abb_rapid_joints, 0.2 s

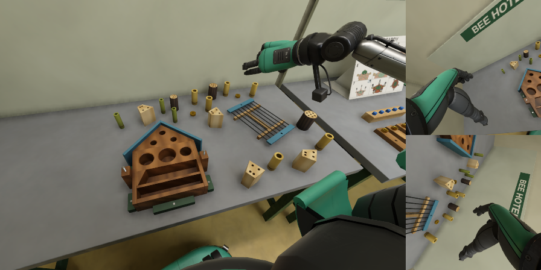R joints 105 109 -91 124 78 -41 -62, 468 -464 268, 66 -54 -53, 53 83 -18, 96, tips 15 -12 123, 23 106 124, 6 106 125, -10 40 66, -21 39 60. L joints 115 41 -55 102 81 -115 55, 434 151 496, 0 0 -100, -100 0 0, 96, tips 15 12 123, 21 -106 124, 4 -106 125, -13 -107 122, -28 -104 102. Torso joints 271. Base. Head -28 43. Camera 115 -39 504, 58 -34 -74, -46 -88 5
T_ROB_R: MoveAbsJ [104.5,109.0,-91.5,124.2,77.7,-40.9,-61.9], vmax, fine, tool0;
T_ROB_R: g_MoveTo 96.0;
T_ROB_R: Set_thumb [15.1,-12.3,123.0];
T_ROB_R: Set_index [23.3,105.6,124.3];
T_ROB_R: Set_middle [6.1,106.3,125.3];
T_ROB_R: Set_ring [-10.1,40.4,66.1];
T_ROB_R: Set_little [-21.5,38.8,59.7];
T_ROB_L: MoveAbsJ [115.4,41.1,-55.4,102.0,81.4,-114.9,55.1], vmax, fine, tool0;
T_ROB_L: g_MoveTo 96.0;
T_ROB_L: Set_thumb [15.1,12.0,123.1];
T_ROB_L: Set_index [21.1,-105.7,124.2];
T_ROB_L: Set_middle [4.0,-106.2,125.3];
T_ROB_L: Set_ring [-12.5,-106.9,121.5];
T_ROB_L: Set_little [-28.1,-104.4,102.2];
Set_torso [271.1];
Set_base [0.0,0.0,0.0];
Set_head [-27.8,43.0];

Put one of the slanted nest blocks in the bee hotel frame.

T_ROB_R: MoveAbsJ [102.2,117.7,-92.0,121.3,91.4,-50.3,-61.8], vmax, fine, tool0;
T_ROB_R: Set_thumb [14.9,-12.0,123.1];
T_ROB_R: Set_index [22.6,105.6,124.2];
T_ROB_R: Set_ring [-10.1,40.6,66.1];
T_ROB_R: Set_little [-21.2,38.8,59.1];
T_ROB_L: MoveAbsJ [115.4,41.1,-55.4,101.9,81.4,-114.9,55.0], vmax, fine, tool0;
